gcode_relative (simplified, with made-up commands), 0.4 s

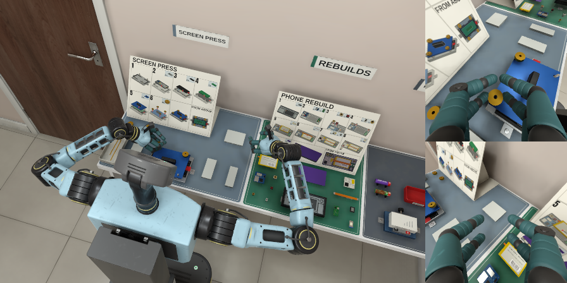R 528 -274 169, 54 54 -64, 71 -71 0, 38, tips 19 -27 131, 19 27 131, -19 27 131, -19 -28 131. L 449 131 85, 36 -62 -70, -87 -50 0, 2, tips 19 13 128, 19 -6 127, -19 -20 131, -19 18 131. Base. Camera -315 -275 1399, 53 12 -84, 27 -96 3

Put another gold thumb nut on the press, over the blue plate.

T1 G91 G1 X0.0 Y0.0 Z0.0 A0.0 B0.0 C0.0 S38.3
T2 G91 G1 X0.0 Y-0.5 Z-1.2 A0.0 B0.0 C0.0 S1.8
